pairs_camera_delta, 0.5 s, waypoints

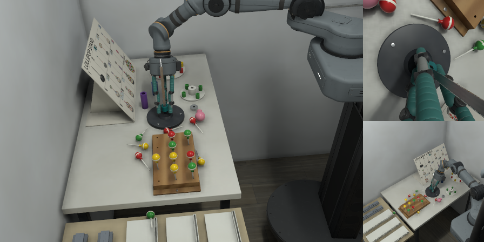R -65 -47 1431, 3 96 28, -3 28 -96, 36. Base. Camera 906, -4 -77 -63

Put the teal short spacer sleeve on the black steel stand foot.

position x=+0 y=+2 z=+1 rotation rx=-0.3 ry=-0.1 rz=-0.6 grip=-4 | base forward=+0 left=+0 turn_left=+0.0
